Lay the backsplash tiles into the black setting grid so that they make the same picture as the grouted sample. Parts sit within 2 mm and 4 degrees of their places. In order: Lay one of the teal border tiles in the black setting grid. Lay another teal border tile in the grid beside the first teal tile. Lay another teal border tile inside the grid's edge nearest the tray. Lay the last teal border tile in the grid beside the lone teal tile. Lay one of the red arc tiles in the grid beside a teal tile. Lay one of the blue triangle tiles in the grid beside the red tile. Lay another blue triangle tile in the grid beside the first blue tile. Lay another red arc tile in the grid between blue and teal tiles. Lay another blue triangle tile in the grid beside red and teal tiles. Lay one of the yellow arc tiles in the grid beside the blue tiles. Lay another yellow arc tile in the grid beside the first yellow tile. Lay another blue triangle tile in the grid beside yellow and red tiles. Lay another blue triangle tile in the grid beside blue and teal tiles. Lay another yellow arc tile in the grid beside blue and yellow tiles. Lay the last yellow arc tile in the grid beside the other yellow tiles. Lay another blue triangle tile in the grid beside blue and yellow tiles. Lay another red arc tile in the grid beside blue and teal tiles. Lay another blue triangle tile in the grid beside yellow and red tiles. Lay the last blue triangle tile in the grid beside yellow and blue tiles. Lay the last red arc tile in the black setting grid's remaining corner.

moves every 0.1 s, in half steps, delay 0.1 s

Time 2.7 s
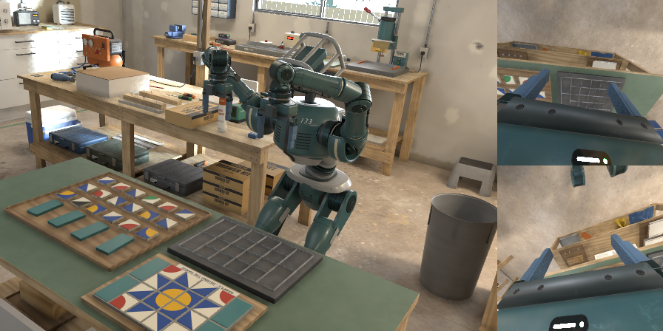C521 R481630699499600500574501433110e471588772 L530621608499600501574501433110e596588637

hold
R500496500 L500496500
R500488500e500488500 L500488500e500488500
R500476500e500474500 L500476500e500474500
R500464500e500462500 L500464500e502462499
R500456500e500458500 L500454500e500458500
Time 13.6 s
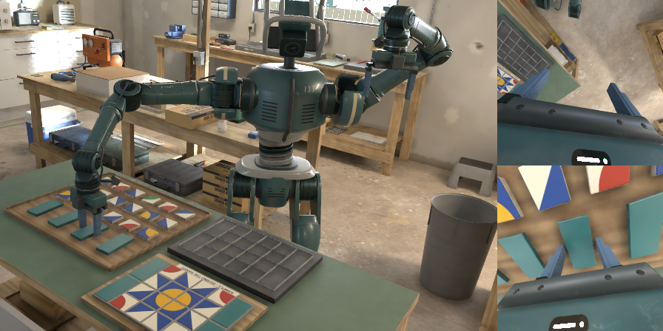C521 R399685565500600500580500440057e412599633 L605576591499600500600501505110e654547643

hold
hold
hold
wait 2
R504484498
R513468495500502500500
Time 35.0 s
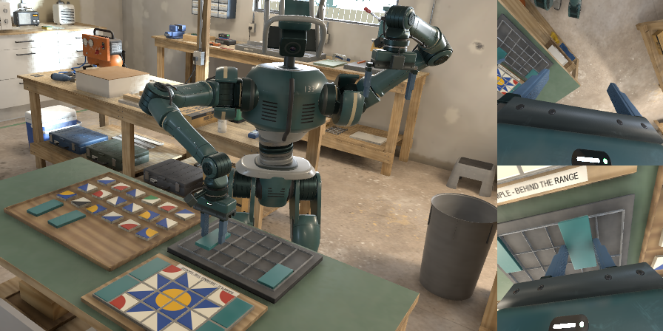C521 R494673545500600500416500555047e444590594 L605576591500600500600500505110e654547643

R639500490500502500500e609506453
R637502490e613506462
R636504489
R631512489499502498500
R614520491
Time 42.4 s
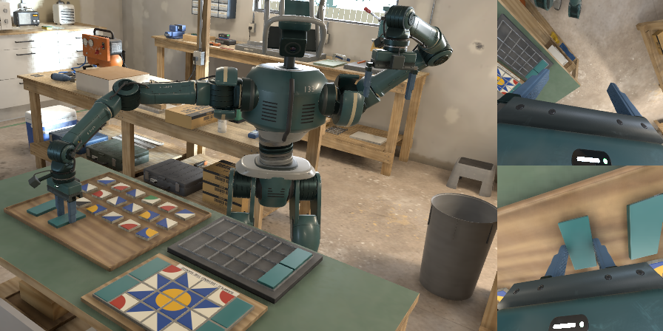C521 R376685581500600500420500559047e409600642 L605576591499600500600501505110e654547643

R540452491
R572446483
R602454475
R618472471499498498500
R624490470
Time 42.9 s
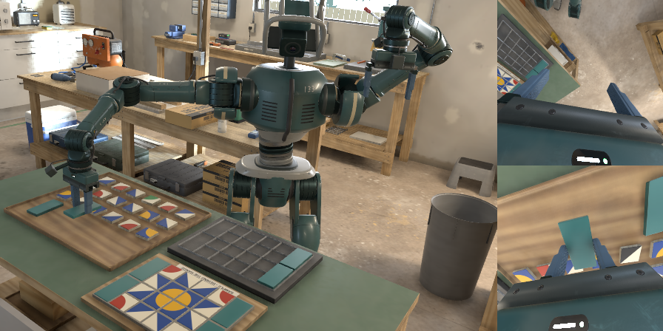C521 R393674577500600500419500559047e408599648 L605576591499600500600501505110e654547643

R627498466
R626500469e505490461
R626500469e509486452 Le501496502
R626500469e516484444
R626500469
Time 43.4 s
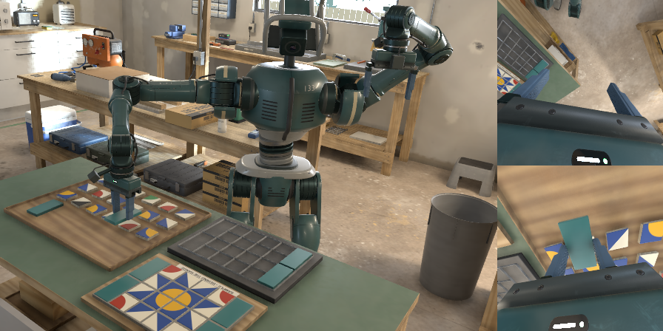C521 R425673569500600500419500559047e409597642 L605577591500600500600501505110e654546643

R624500470500498500500
R624500470
R626502469
R624506470e548490415
R620514470e555490415
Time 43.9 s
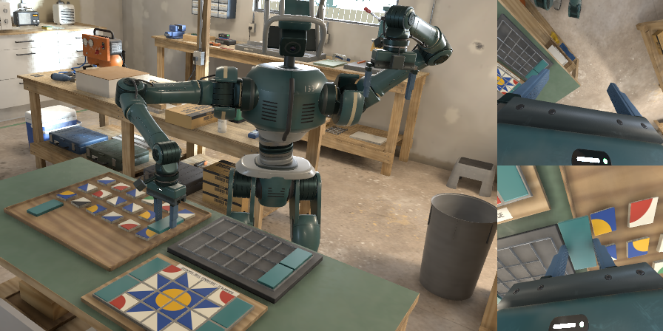C521 R458674562500600500418500558047e416595623 L605576591500600500600500505110e654547644

R605520473499498498500
R576522481
R546516490
R518508495
hold
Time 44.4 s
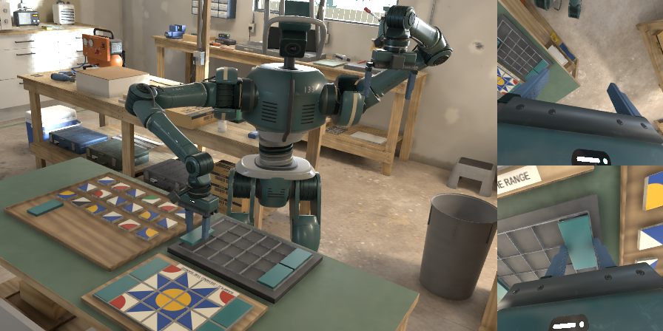C521 R478678557500600500418500557047e428595606 L605576591500600500600500505110e653547644

R500500500
hold
R500502500
R498508501
R496514502502500499500
R498518501
R500516500
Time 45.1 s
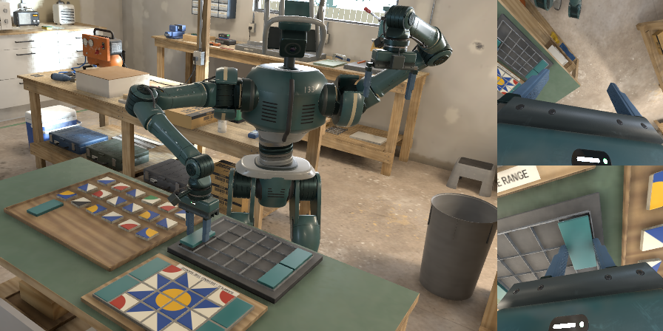C521 R478680557500600500418500557047e429596606 L605576591499600500600501505110e653547644

R500510500
hold
hold
R500500500500502500510
hold
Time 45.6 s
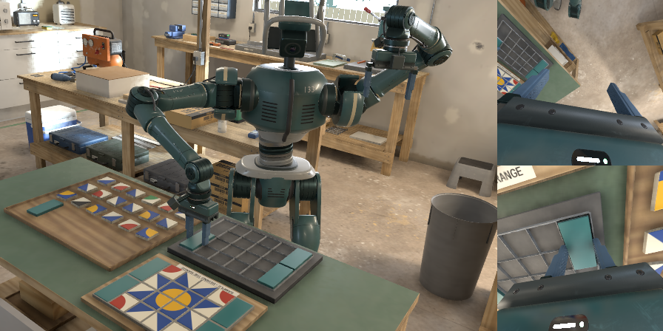C521 R478682557501600500418500557047e429597605 L605576591499600500600501505110e653547644

R500500500500500500500
hold
R498498501
R494490501
R484480504
R452470516
